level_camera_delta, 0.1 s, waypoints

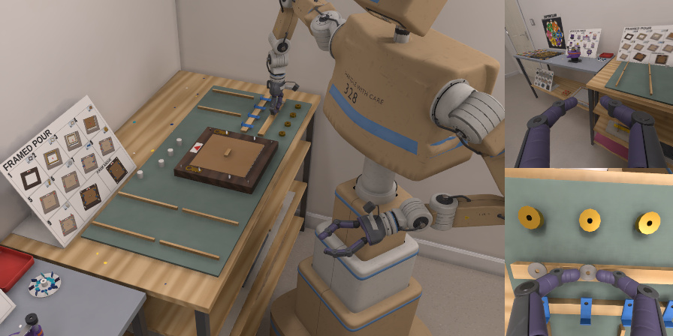R 102 1118 1831, 0 100 0, -34 0 -94, 21, tips 0 -20 130, 0 17 130. L 194 967 947, -95 27 -17, -17 0 98, 34, tips 0 25 146, 0 -25 146. Base. Camera 1937, 0 61 79, 100 -1 0

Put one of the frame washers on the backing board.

R500500500500501500485t500512493i500482489 L500500500500500500501 B501500500
